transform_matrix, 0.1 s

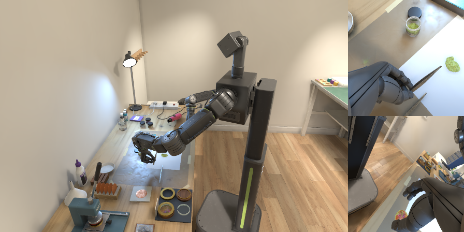R 354 -97 881, 0 0 -100, -40 91 0, 52, tips 13 7 105, 20 71 106, 5 71 105, -8 34 56, -18 33 50. L 451 294 825, -62 -38 -69, -71 -11 70, 0, tips 12 -34 104, 20 -47 105, 5 -46 105, -8 -35 48, -18 -34 44. Base. Camera -188 1198 1693, 42 -78 -46, -89 -46 -3
right matrix: -0.915 -0.404 -0.003 0.354 -0.404 0.915 -0.001 -0.097 0.003 0.000 -1.000 0.881; gripper: 0.052; thumb: 0.013 0.007 0.105; index: 0.020 0.071 0.106; middle: 0.005 0.071 0.105; ring: -0.008 0.034 0.056; little: -0.018 0.033 0.050
left matrix: 0.338 -0.707 -0.621 0.451 -0.920 -0.108 -0.377 0.294 0.200 0.699 -0.687 0.825; gripper: 0.000; thumb: 0.012 -0.034 0.104; index: 0.020 -0.047 0.105; middle: 0.005 -0.046 0.105; ring: -0.008 -0.035 0.048; little: -0.018 -0.034 0.044
base: 0.000 0.000 0.000

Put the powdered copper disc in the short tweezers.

right matrix: -0.915 -0.404 0.000 0.362 -0.404 0.915 0.000 -0.084 0.000 0.000 -1.000 0.871
left matrix: 0.491 -0.612 -0.620 0.424 -0.841 -0.148 -0.521 0.262 0.227 0.777 -0.587 0.826; thumb: 0.014 -0.046 0.100; index: 0.019 -0.040 0.102; middle: 0.004 -0.041 0.102; ring: -0.008 -0.034 0.048
